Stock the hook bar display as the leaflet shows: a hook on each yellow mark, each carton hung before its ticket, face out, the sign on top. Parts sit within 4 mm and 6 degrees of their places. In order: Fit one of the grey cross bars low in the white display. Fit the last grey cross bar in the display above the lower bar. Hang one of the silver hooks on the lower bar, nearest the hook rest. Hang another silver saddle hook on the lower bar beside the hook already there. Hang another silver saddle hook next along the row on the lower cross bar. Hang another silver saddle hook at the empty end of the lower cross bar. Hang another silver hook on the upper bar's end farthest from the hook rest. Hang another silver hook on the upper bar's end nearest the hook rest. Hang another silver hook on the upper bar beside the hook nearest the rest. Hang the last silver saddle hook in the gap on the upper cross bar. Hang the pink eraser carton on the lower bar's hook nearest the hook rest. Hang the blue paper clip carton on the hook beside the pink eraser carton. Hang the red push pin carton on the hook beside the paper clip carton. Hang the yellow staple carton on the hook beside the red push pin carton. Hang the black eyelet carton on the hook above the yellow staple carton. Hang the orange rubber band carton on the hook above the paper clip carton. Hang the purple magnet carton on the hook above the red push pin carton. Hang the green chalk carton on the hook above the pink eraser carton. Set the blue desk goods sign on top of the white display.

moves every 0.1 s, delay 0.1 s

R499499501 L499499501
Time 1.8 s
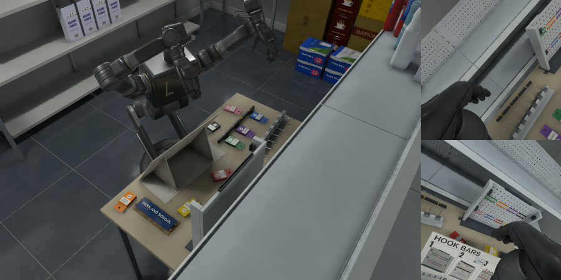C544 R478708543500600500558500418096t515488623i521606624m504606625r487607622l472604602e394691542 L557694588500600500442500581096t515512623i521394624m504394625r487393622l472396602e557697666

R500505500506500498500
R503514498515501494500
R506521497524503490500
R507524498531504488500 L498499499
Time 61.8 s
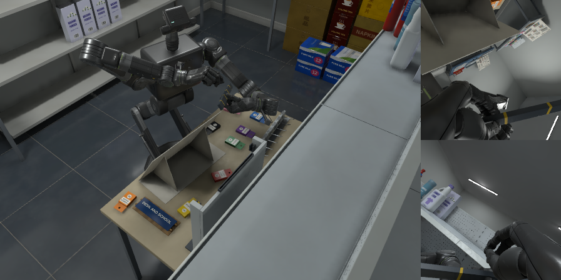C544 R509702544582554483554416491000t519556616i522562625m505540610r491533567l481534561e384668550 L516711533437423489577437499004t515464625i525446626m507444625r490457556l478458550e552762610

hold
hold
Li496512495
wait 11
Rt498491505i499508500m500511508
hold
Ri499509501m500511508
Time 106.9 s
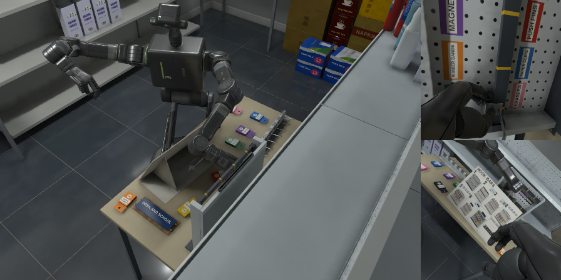C544 R363727560508600497590492458030t515537624i521583625m500583626r491533567l481534561e322711637 L530767478562570535443511581009t519441616i522415626m503418627r491467567l480466560e522718550

L501506501
L501506501
L501505502
hold
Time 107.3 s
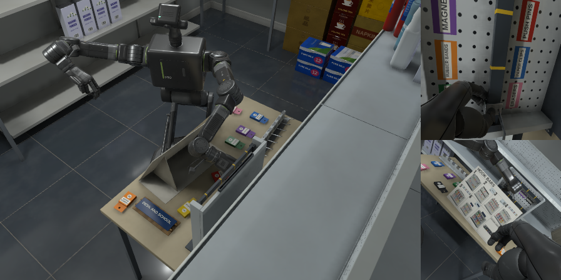C544 R363727560508600497590492458030t515537624i521583625m500583626r491533567l481534561e322711637 L530770478562570535443511581009t519441616i522415626m503418627r491467567l480466560e522720550

hold
Lt500500501i500496500m500495500
Lt499508504i500493500m500491500
Lt499511505i500491499m500491500
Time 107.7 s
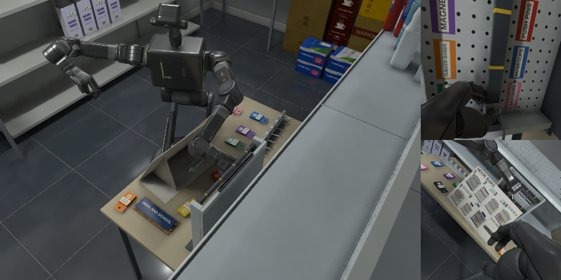C544 R363726560508600497590492458030t515537624i521583625m500583626r491533567l481534561e322711637 L530770478562570535443511581012t519441617i522413626m503415627r491467567l480466560e522720550

Lt499512505i500492499m500493500
Lt500502501i500496500m500498500
Lt500495498i500500501m500499499
Lt501493497i500503501m501500499
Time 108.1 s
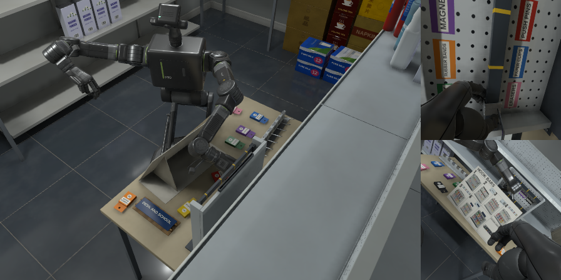C544 R363726560508600497590492458030t515537624i521583625m500583626r491533567l481534561e322711637 L530770478562570535443511581029t518451621i522404625m503410627r491467567l480466560e522720550

Lm501500498
Lt500497499m501500500
Lm500499500
Lm499499502
hold
Lm498499502
L501494501
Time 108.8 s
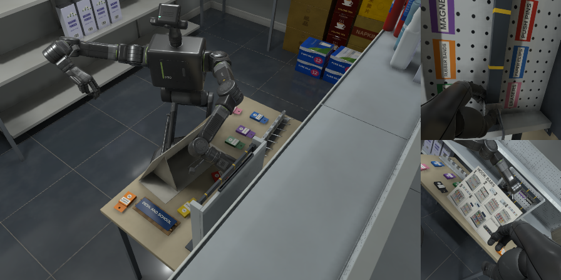C544 R363727560508600497590492458030t515537624i521583625m500583626r491533567l481534561e322711637 L530770478562570535443511581020t519444618i522407626m503411627r491467567l480466560e522720550

L499486502m499499500
L493480507m500500498
L485481514m501500498
L481486520499499503500t500500499i500499499
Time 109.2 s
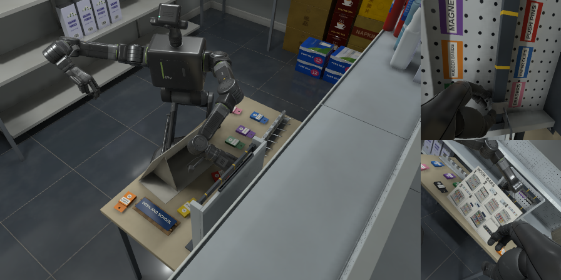C544 R363726560508600497590492458030t515537624i521583625m500583626r491533567l481534561e322711637 L529766479562570535443511581020t519444618i522407626m502411627r491467567l480466560e522717551

L483492523496497508500i499500499
L489497523494495512500
L495501522492493515500m501500500
L499503522491492517500
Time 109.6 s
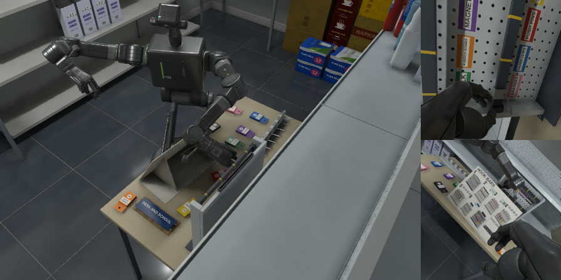C544 R363727560508600497590491458030t515537624i521583625m500583626r491533567l481534561e322711637 L522763487555577533440510579020t519444617i521406625m503411626r491467567l480466560e528712553

L500503521491491517500
L500503521491490516500
L500504521491488515500
L501505521491487514500
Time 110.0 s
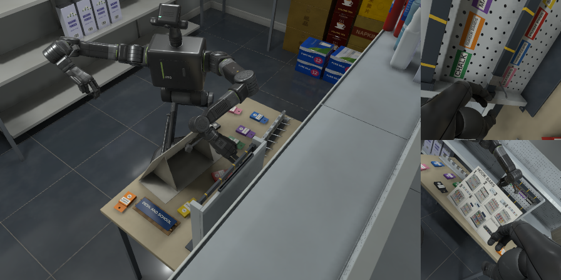C544 R363726560508600497590492458030t515537624i521583625m500583626r491533567l481534561e322711637 L520765495533591527429504570021t519444617i521406625m504411626r491467567l480466560e541711557

L501506521492487514500
L501506521492486513500e523504511
L502507521493485512500e522503512
L502506520493484512500
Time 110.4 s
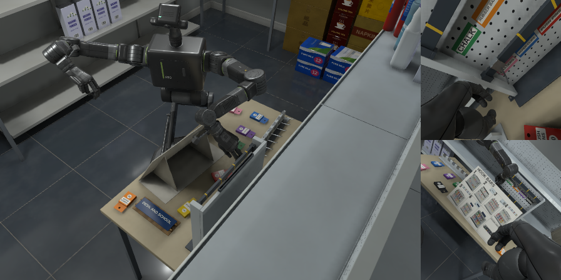C544 R363726560508600497590492458030t515537624i521583625m500583626r491533567l481534561e322711637 L520767503511597520418498557021t519444617i521406625m504411626r491467567l480466560e551712562

L503507519494484511500
L504507519495483510500
L504508518496483510500
L504507518496482510500
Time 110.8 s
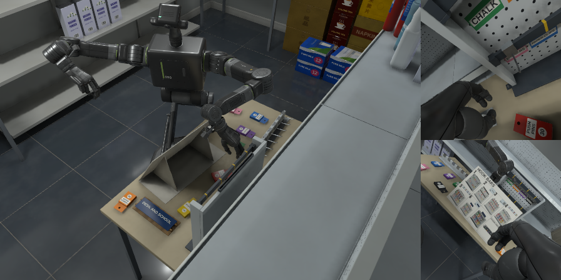C544 R363726560508600497590492458030t515537624i521583625m500583626r491533567l481534561e322711637 L520771510492599511408488538021t519444617i521406625m504411626r491467567l480466560e559715566

L504507517497482509500
L506507516498481508500
L506508516499481508500
L506507515500481508500
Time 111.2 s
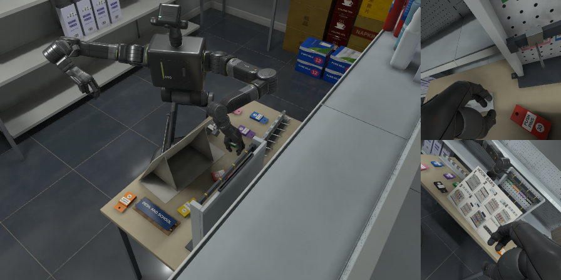C544 R363726560508600497590492458030t515537624i521583625m500583626r491533567l481534561e322711637 L521774516478598503404478514021t519444617i521406625m504411626r491467567l480466560e565718571

L507507514501481508500
L508507513502481508500
L508507512502481508500
L508507512502482508500
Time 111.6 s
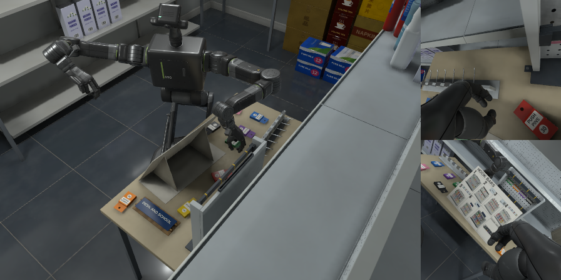C544 R363726560508600497590492458030t515537624i521583625m500583626r491533567l481534561e322711637 L523777521468595496406467488021t519444617i521406625m504411626r491467567l480466560e570721575

L509507512503481508500
L510506511504481508500
L510506510504481508500
L510506509504482508500e510502513
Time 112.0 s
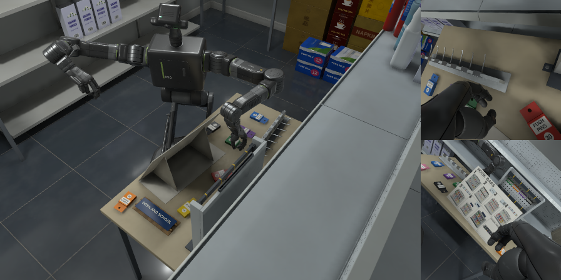C544 R363726560508600497590492458030t515537624i521583625m500583626r491533567l481534561e322711637 L526780525459591490417459464021t519444617i521406625m504411626r491467567l480466560e574724579

L511506509505482508500
L511505508505482507500
L512506508506482507500
L511505507506482508500
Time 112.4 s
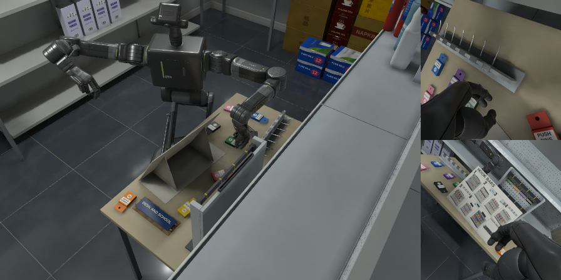C544 R364726560508600497590492458030t515537624i521583625m500583626r491533567l481534561e322711637 L530782528453587484433454442021t519444617i521406625m504411626r491467567l480466560e578725584

L512505507506482508500
L512504507506482508500
L513504507506482508500
L513504506506482508500
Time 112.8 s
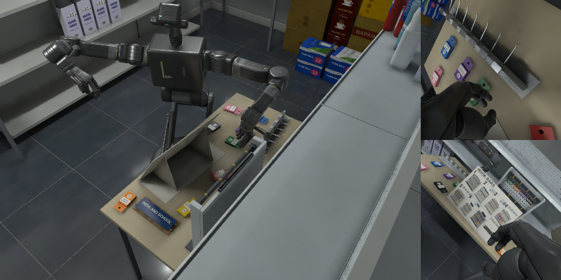C544 R364726560508600497590492458030t515537624i521583625m500583626r491533567l481534561e322711637 L534784531449583479455453424021t519444617i521406625m504411626r491467567l480466560e582727589

L513504506507482508500
L513503505507482508500
L514503505507483508500
L514503505507483508500
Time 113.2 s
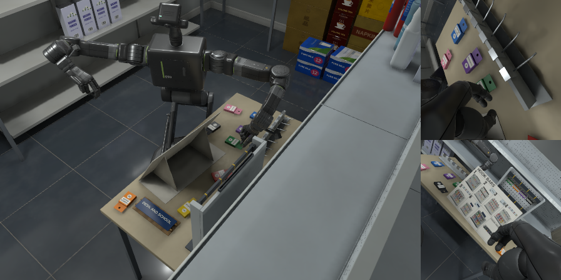C544 R364726560508600497590492458030t515537624i521583625m500583626r491533567l481534561e322711637 L539786532446580473481458411021t519444617i521406625m504411626r491467567l480466560e584729595

L515503505508483508500
L515502504508483508500
L515502504508483508500
L514502504509483508500
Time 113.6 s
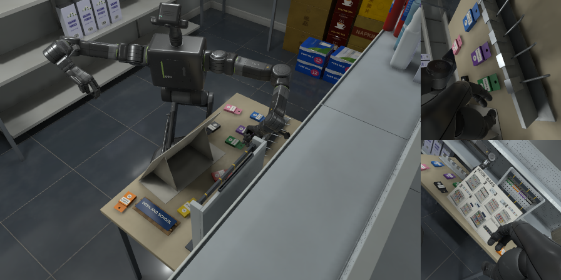C544 R364726560508600497590492458030t515537624i521583625m500583626r491533567l481534561e322711637 L545787534444577469507467406021t519444617i521406625m504411626r491467567l480466560e586730599

L514502503509483507500
L515502503509483507500
L516501503509483508500
L516501503510484508500
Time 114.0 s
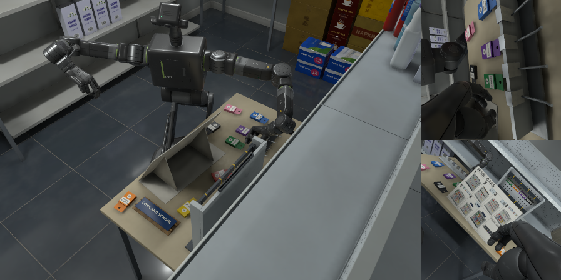C544 R364726560508600497590492458030t515537624i521583625m500583626r491533567l481534561e322711637 L551788535444575465532480407021t519444617i521406625m504411626r491467567l480466560e588731602

L516501503510484508500
L516500502511484508500
L516500502511484508500
L515500502510486507500
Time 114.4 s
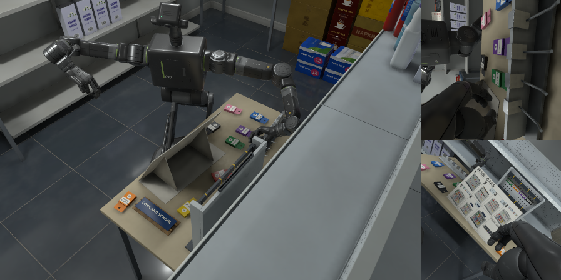C544 R364726560508600497590492458030t515537624i521583625m500583626r491533567l481534561e322711637 L557789536444574463554498416021t519444617i521406625m504411626r491467567l480466560e588732604

L513500502508489506500
L509499501506492505500
hold
hold
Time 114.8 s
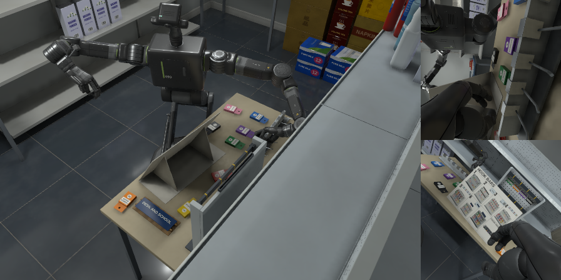C544 R364726560508600497590492458030t515537624i521583625m500583626r491533567l481534561e322711637 L563789536443573462566513426021t519444617i521406625m504411626r491467567l480466560e588733604

hold
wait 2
L498499500
hold
hold
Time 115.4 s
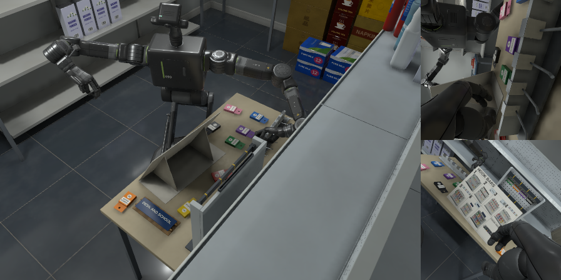C544 R364726560508600497590492458030t515537624i521583625m500583626r491533567l481534561e322711637 L563789536443573462567514427021t519444617i521406625m504411626r491467567l480466560e588733604

hold
Lt499503501
hold
Lt499503501
Lt500501501
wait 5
L496506499
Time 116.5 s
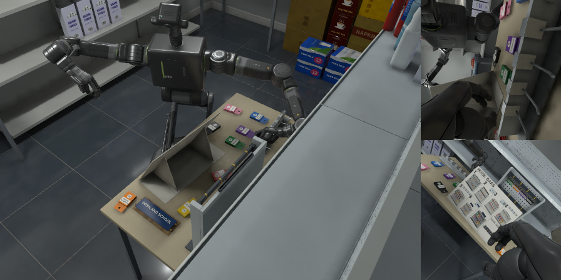C544 R364726560508600497590492458030t515537624i521583625m500583626r491533567l481534561e322711637 L563789536443573462567514427024t518447619i521406625m504411626r491467567l480466560e588733604

L493514498
L494518498501500500500
L497517499
L499515500
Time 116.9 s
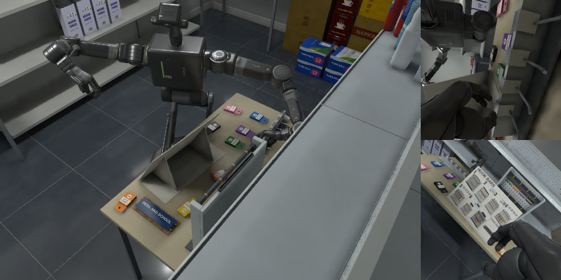C544 R364726560508600497590492458030t515537624i521583625m500583626r491533567l481534561e322711637 L561795535443573463567514427024t518447619i521406625m504411626r491467567l480466560e588734602

L499513501
L500508501
hold
hold
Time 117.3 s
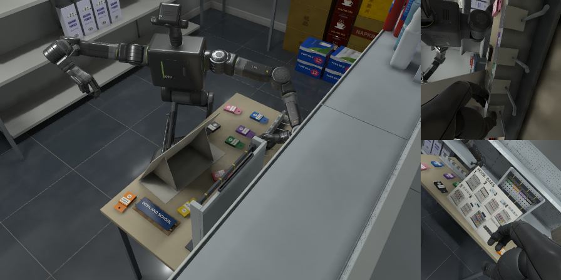C544 R364726560508600497590492458030t515537624i521583625m500583626r491533567l481534561e322711637 L561799536443574463567514427024t518447619i521406625m504411626r491467567l480466560e587736600

hold
Lt502492495i501510501m500509500
Lm500508500
Li501510501m500508500
Lt502492495i500510500m500508500
Lt501491494i500510500
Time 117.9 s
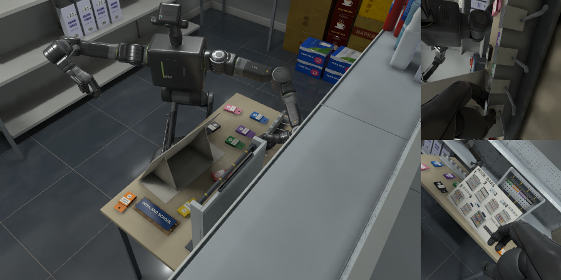C544 R364726560508600497590492458030t515537624i521583625m500583626r491533567l481534561e322711637 L561799535443574463567514427012t519443616i522414626m504417626r491467567l480466560e587736600

Lt501489493
Lt501488493
Lt501486492
Lt501484490
hold
L499499500
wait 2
L499487500
L499476500
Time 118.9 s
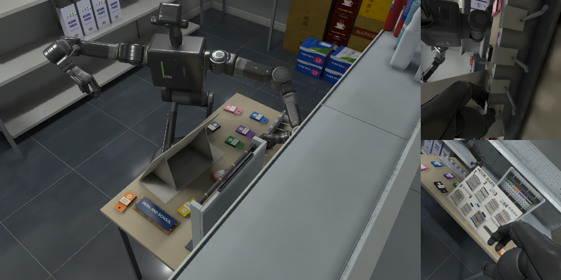C544 R364726560508600497590492458030t515537624i521583625m500583626r491533567l481534561e322711637 L561799535443574463567514427010t519441616i522415626m504418627r491467567l480466560e587736600

L497469498499501499500
L493469495499502498500
L483471487497507495500
L474475479495511492500e493491480
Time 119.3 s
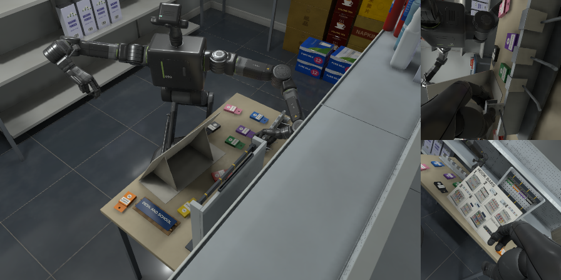C544 R364726560508600497590492458030t515537624i521583625m500583626r491533567l481534561e322711637 L560789534444574463566513426010t519441616i522415626m504418627r491467567l480466560e588733602

L468482477494515490500
L467489481493516489500
L469497488493516490500
L470501492492516491500
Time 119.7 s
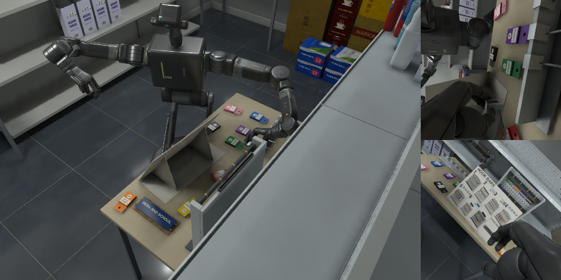C544 R364726560508600497590492458030t515537624i521583625m500583626r491533567l481534561e322711637 L549782527447578467552499415010t519441616i522415626m504418627r491467567l480466560e584730594

L472505496493516491500
L472507497493517492500
L474508498493517492500
L475509499492517492500
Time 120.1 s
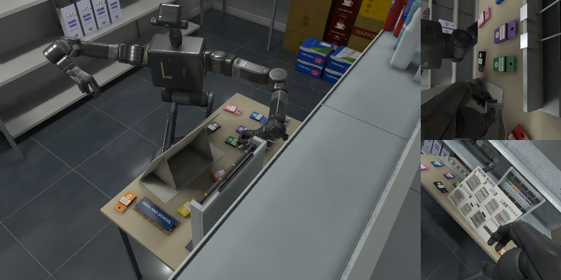C544 R364726560508600497590492458030t515537624i521583625m500583626r491533567l481534561e322711637 L537784524450581471530485406010t519441616i522415626m504418627r491467567l480466560e580729587

L476509499492517492500
L477507499493518492500
L478505498493518492500
L480503497493517493500
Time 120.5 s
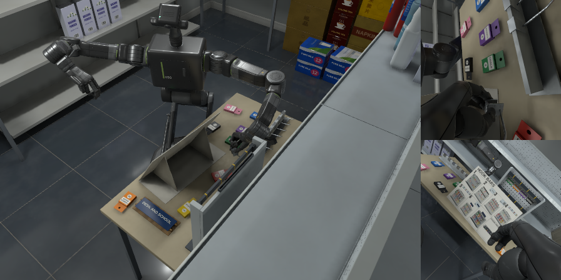C544 R364726560508600497590492458030t515537624i521583625m500583626r491533567l481534561e322711637 L528788524452584474505473404010t519441616i522415626m504418627r491467567l480466560e576729581

L480501496493517493500e487493485
L481499495493517493500e486491485
L482495494493518493500
L483492492493518493500
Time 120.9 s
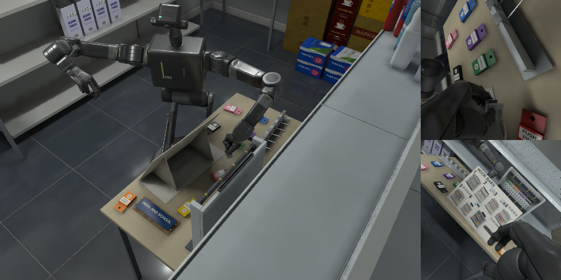C544 R364726560508600497590492458030t515537624i521583625m500583626r491533567l481534561e322711637 L520789522455586477479465409010t519441616i522415626m504418627r491467567l480466560e571726575

L484488490493518493500
L484484488493518494500
L485480485493518494500
L486477484493517494500
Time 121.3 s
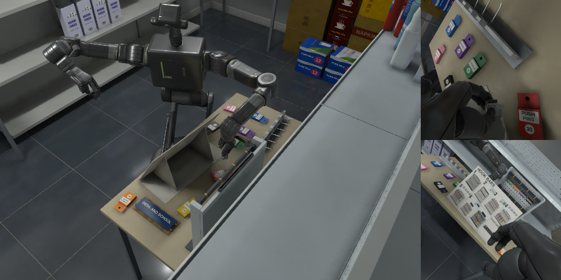C544 R363727560508600497590492458030t515537624i521583625m500583626r491533567l481534561e322711637 L513785518457588480454459421010t519441616i522415626m504418627r491467567l480466560e565723569

L487472481493517494500
L488469480493517494500
L490469480494515495500
L492473484495513496500
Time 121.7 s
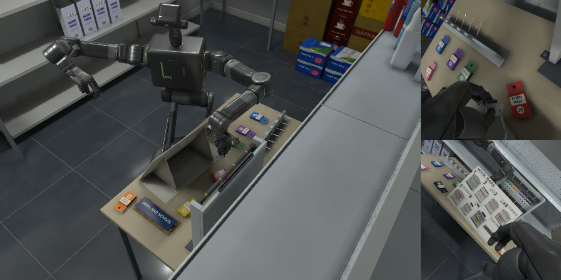C544 R363726560508600497590492458030t515537624i521583625m500583626r491533567l481534561e322711637 L508775510460590481433458439010t519441616i522415626m504418627r491467567l480466560e557718564

L496483491
L499493497499503499500
hold
hold
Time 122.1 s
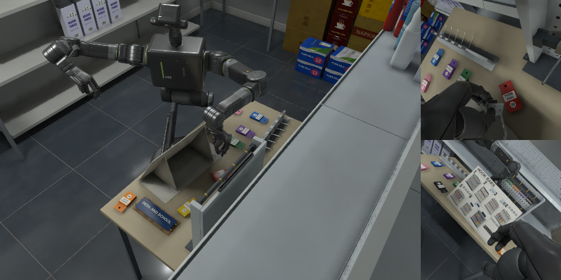C544 R363727560508600497590492458030t515537624i521583625m500583626r491533567l481534561e322711637 L505768506461591482425458449010t519441616i522415626m504418627r491467567l480466560e552714562

hold
hold
L502500501
hold
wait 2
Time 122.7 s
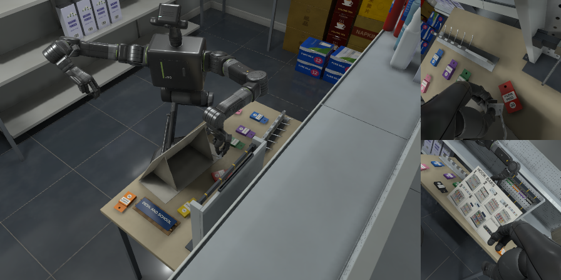C544 R363726560508600497590492458030t515537624i521583625m500583626r491533567l481534561e322711637 L506769506461590482425458449010t519441616i522415626m504418627r491467567l480466560e552715562

B501500500
B508496500
B520489501
B533482501
B543477501
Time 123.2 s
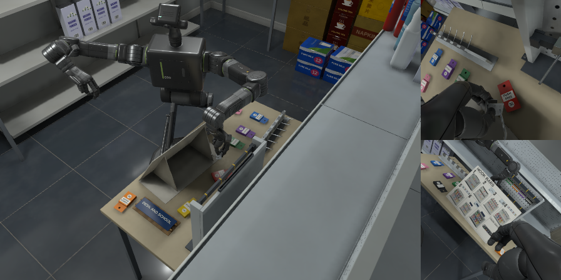C544 R362725558507600496590492458030t515537624i521583625m500583626r491533567l481534561e319711633 L504768504461590482425457449010t519441616i522415626m504418627r491467567l480466560e550715559

B549474501
B549475501
B542478501
L504497504 B532483501
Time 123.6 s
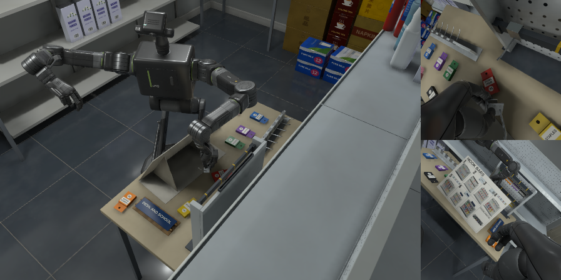C544 R347727537508600497591492458030t515537624i521583625m500583626r491533567l481534561e306711615 L490769484462591483425458448010t519441616i522415626m504418627r491467567l480466560e537715541

B519490501
L504497505499500500500
hold
hold
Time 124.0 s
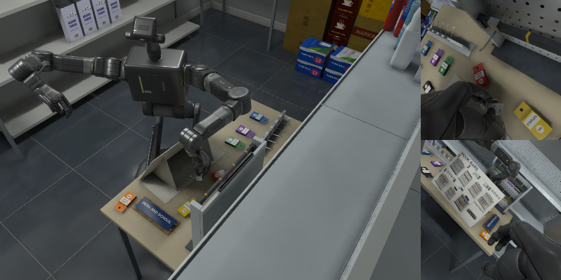C544 R341727529508600497591491459030t515537624i521583625m500583626r491533567l481534561e299711606 L484769475462591482425458448010t519441616i522415626m504418627r491467567l480466560e532714533

hold
hold
hold
hold
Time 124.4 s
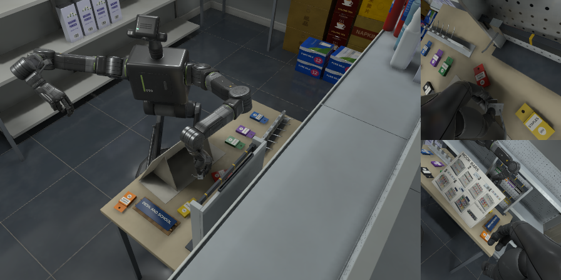C544 R342726529508600497591492459030t515537624i521583625m500583626r491533567l481534561e300711606 L485769476462591482425458449010t519441616i522415626m504418627r491467567l480466560e531715533

hold
hold
hold
hold
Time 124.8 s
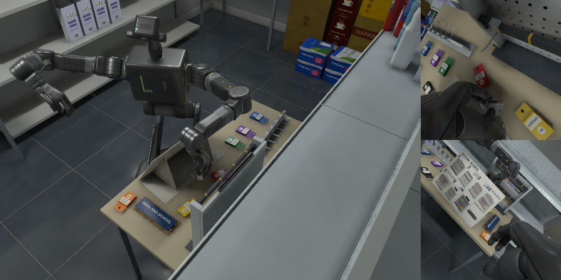C544 R342726529508600497591492459030t515537624i521583625m500583626r491533567l481534561e300711606 L485769476462591482425458449010t519441616i522415626m504418627r491467567l480466560e531714533

L502501496500505498500
L503503492500510495500
L504505489500514493500
L504505488500516492500
